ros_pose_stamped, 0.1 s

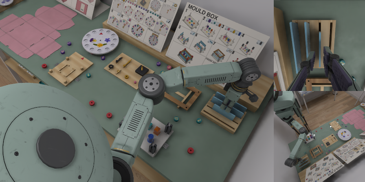R 846 22 102, 0 0 -100, -97 -25 0, 20. Base. Camera 188 -180 987, 35 47 -81, 80 -60 0
pose: {position: {x: 0.8456, y: 0.0218, z: 0.1017}, orientation: {x: -0.790, y: 0.613, z: 0.000, w: 0.000}}
gripper: {position: 0.0200}
base: {forward: 0.0000, left: 0.0000, turn_left: 0.000}

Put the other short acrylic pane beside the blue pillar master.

pose: {position: {x: 0.8453, y: 0.0214, z: 0.0860}, orientation: {x: -0.790, y: 0.613, z: 0.000, w: 0.000}}
base: {forward: 0.0000, left: 0.0001, turn_left: 0.000}
